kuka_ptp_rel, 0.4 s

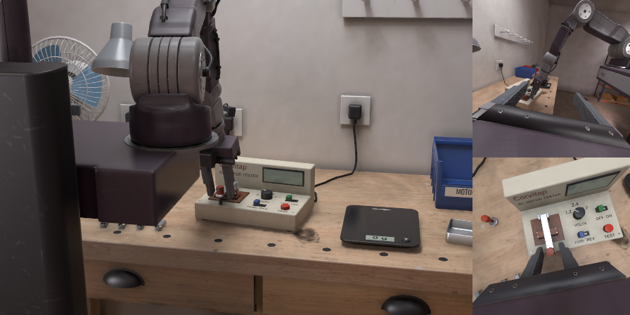R joints -8 60 99 106 -6 89, 530 -142 83, 33 -5 -94, -13 -99 0, 38. L joints 38 66 97 59 95 9, 393 163 275, 12 -99 -7, -99 -11 -9, 110. Torso joints 854. Camera -914 -518 614, 93 22 -29, 22 -97 -1

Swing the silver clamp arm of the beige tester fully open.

R: PTP_REL {A1 0.06, A2 1.25, A3 -1.23, A4 0.01, A5 0.03, A6 -0.07}
L: PTP_REL {A1 -0.04, A2 0.02, A3 -0.06, A4 0.04, A5 0.00, A6 0.06}
